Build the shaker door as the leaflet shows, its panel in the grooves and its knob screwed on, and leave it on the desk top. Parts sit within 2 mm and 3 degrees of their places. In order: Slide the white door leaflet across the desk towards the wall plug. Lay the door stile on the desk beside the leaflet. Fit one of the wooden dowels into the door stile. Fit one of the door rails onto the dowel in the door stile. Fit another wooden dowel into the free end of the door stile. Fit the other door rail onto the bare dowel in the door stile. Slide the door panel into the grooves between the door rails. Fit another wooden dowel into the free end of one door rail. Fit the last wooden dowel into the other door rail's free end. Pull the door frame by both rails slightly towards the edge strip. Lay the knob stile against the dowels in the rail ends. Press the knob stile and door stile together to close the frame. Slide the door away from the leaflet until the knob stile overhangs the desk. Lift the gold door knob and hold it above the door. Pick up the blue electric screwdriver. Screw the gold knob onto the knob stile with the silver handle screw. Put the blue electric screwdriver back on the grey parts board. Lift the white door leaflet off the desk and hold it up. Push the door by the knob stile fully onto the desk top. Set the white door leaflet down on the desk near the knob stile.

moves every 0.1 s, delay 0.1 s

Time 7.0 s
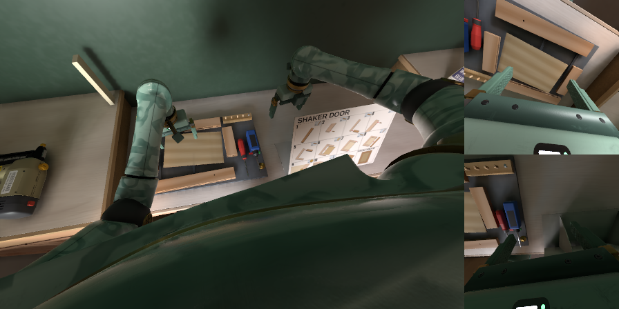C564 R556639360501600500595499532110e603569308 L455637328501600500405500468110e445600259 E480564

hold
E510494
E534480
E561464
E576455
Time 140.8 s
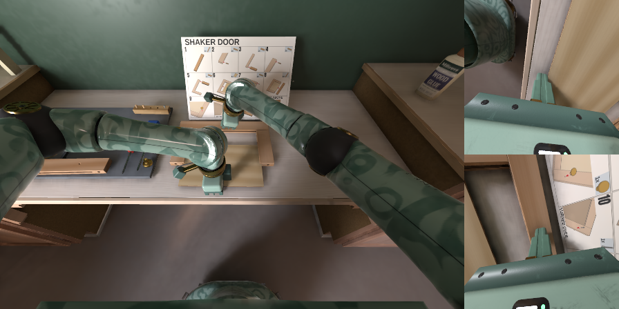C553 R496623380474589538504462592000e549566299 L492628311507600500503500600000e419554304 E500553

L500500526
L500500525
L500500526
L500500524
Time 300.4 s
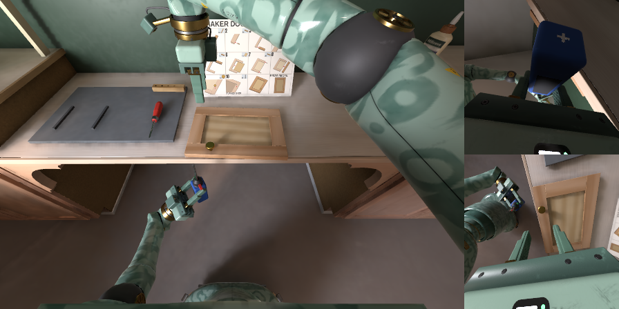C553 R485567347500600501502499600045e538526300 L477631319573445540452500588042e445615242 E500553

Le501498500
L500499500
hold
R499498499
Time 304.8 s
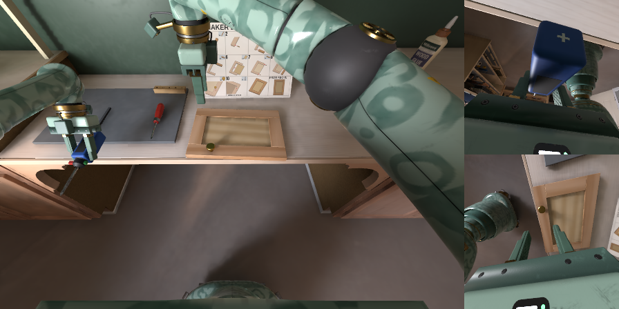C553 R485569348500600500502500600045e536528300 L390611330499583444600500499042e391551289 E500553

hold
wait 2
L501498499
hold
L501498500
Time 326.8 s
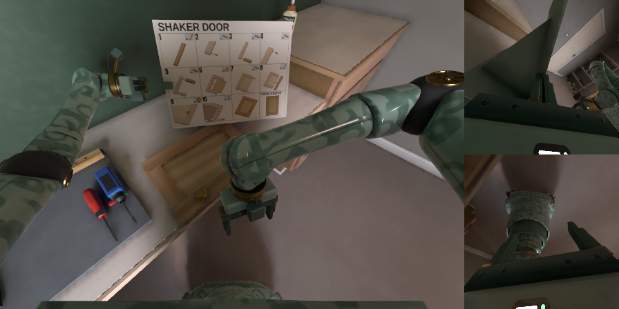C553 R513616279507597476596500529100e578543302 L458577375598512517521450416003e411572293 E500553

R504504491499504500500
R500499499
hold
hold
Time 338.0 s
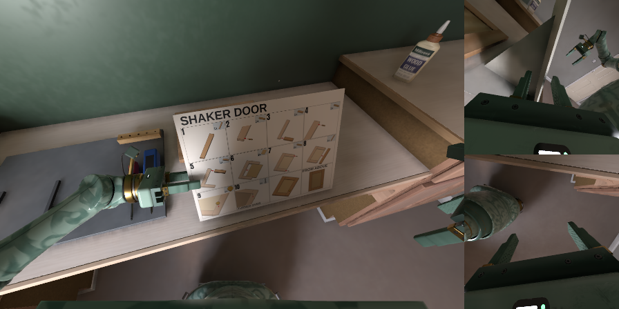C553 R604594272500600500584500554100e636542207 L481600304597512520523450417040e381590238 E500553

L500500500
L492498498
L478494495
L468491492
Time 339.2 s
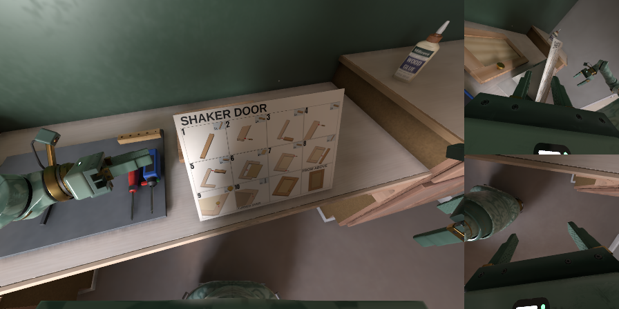C553 R604594272500600500584500554100e636542207 L455574310583513554553450431040e365560224 E500553

L488475508501487499500
L495487503
hold
hold
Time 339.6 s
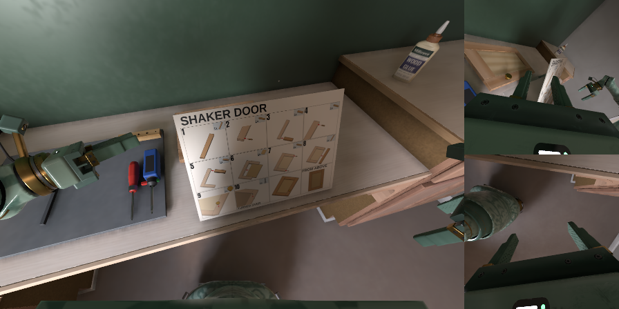C553 R604594272500600500584500554100e636542207 L452568312576513563560451437040e363552223 E500553

hold
hold
L499500500
L499501500
hold
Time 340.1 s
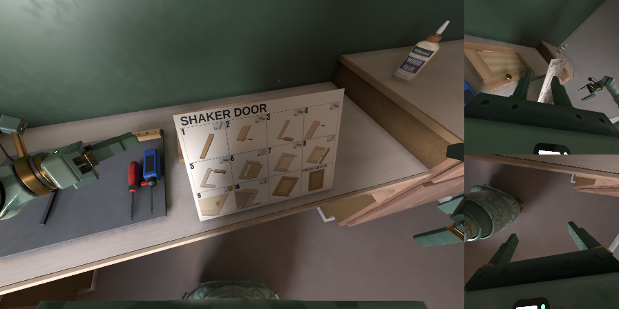C553 R604594272500600500584500554100e636542207 L452568312576512563560450437040e363552223 E500553

hold
hold
hold
hold
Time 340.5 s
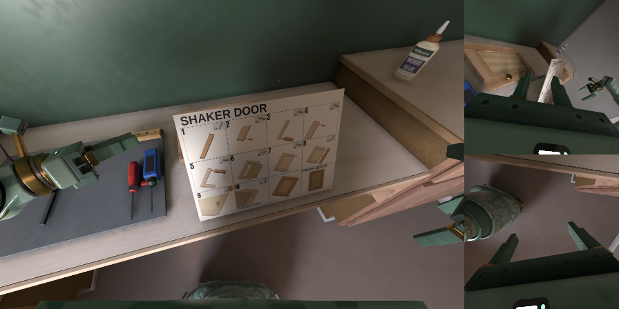C553 R604594272500600500584500554100e636542207 L452568312576512563560450437040e363553223 E500553

hold
hold
hold
hold
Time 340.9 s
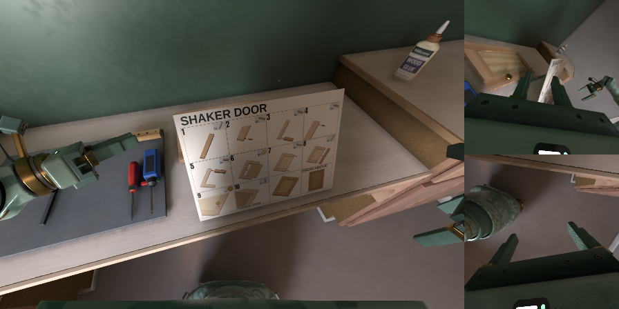C553 R604594272500600500584500554100e636542207 L452568312576512563560450437040e363553223 E500553

done
